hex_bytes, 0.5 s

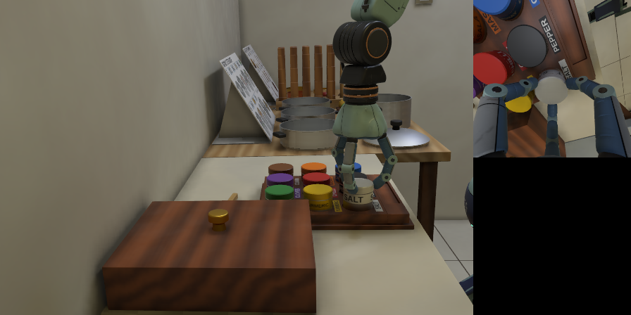R 210 292 824, -1 100 -1, 45 0 -89, 47, tips 0 -33 145, 27 16 145, -26 16 144. Base. Camera 367, -2 27 96, 100 6 0

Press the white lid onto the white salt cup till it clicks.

7FB80287F8008008009FD8006478BBA0793093E625920930800800800
